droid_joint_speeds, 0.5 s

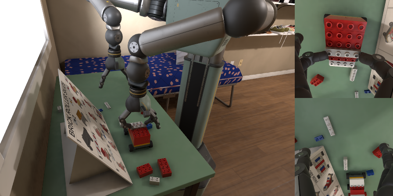R joints 109 54 -121 133 -72 -2 20, 383 -252 136, 1 -1 -100, -83 55 -1, 126, tips 0 -74 145, 23 103 129, 0 74 146, -23 99 132. L joints 96 8 -114 88 -68 8 -44, 511 10 84, -2 1 -100, 83 -55 -2, 52, tips 0 35 131, 23 -78 145, 0 -34 130, -23 -78 145. Torso joints 682. Base. Camera 927 355 530, -70 -51 -50, -62 79 5

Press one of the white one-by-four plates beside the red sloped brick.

[-0.08, 0.05, 0.00, -0.10, 0.01, -0.05, 0.38, 0.15, 0.000, 0.028, 0.001, 0.000, 0.000, 0.000, 0.000, -0.027, 0.001, 0.000, 0.000, 0.000, 0.03, 0.00, 0.02, 0.02, -0.03, 0.02, 0.01, 0.58, 0.000, 0.030, 0.011, 0.000, 0.000, 0.000, 0.000, -0.046, 0.018, 0.000, 0.000, 0.000, 0.000, 0.000, 0.000, 0.000]
